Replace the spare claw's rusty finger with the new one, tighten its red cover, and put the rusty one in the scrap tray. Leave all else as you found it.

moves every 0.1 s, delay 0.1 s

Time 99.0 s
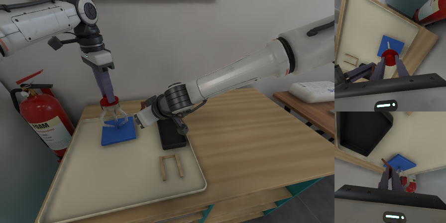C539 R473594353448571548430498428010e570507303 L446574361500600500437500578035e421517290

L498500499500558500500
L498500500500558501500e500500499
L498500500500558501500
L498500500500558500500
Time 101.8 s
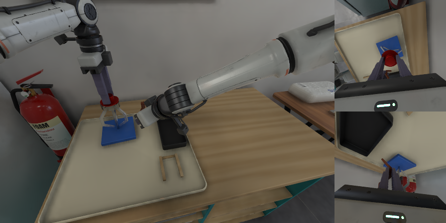C539 R473594353448571548430498428010e570507303 L446574360500600500480500598043e421518290

L500500500500442499500e500497499
L500500500500442500500
L500500500500442500500
L501501500500442500500e501497499
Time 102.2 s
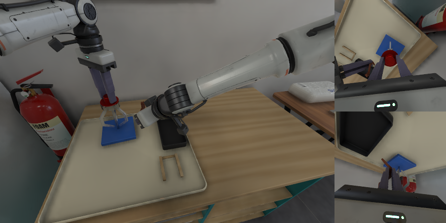C539 R473594353448571548430498428010e570507303 L446574361500600500407500536043e421517290

L499500500500441500500
L500499500500441500500
L500500500500442500500e502497499
L500500500500442499500
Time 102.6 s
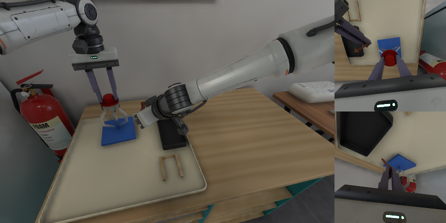C539 R473594353448571548430498428010e570508303 L446574361500600500409500459043e422516290

L500499500500442499500
L500500500500442500500e501496498
L500501500500446500500
L501500499500467500500
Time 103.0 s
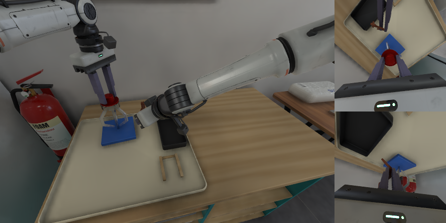C539 R473594353448571548430498428010e570507303 L445574361500600500474500403043e422514290

L500500500500488500500
hold
hold
L500500500500501500460
